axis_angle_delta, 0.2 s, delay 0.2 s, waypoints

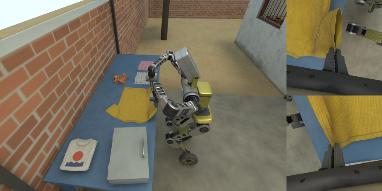R 396 -219 63, -3 0 -100, 100 0 -3, 3. L 331 138 114, -1 0 -100, -100 0 1, 4. Base. Camera 327 1060 1013, 10 -76 -65, -99 -11 -1

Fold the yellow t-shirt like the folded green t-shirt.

right position: 1.5 0.2 1.0; rotation: 0.02 1.00 -0.01 3.3; gripper: 0.0
left position: 5.1 -0.4 2.0; rotation: 0.02 -1.00 0.02 0.9; gripper: 0.6
base: 0.0 0.0 0.0
